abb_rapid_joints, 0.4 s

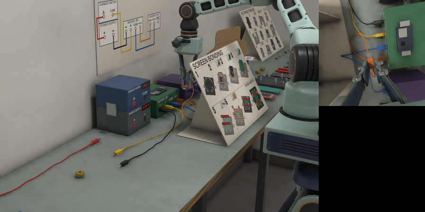R joints 63 61 65 80 -53 73 -92, 544 -258 115, -1 5 -100, 99 11 0, 15. Torso joints 393. Base. Camera -245 1341 659, 47 -82 -34, -87 -50 0
MoveAbsJ [63.1,61.4,64.5,80.0,-53.0,73.4,-92.1], vmax, fine, tool0;
g_MoveTo 14.7;
Set_torso [393.3];
Set_base [0.0,0.0,0.0];

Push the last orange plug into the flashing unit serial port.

MoveAbsJ [63.6,64.4,63.6,72.8,-54.1,75.6,-97.5], vmax, fine, tool0;
g_MoveTo 0.0;
Set_torso [392.4];
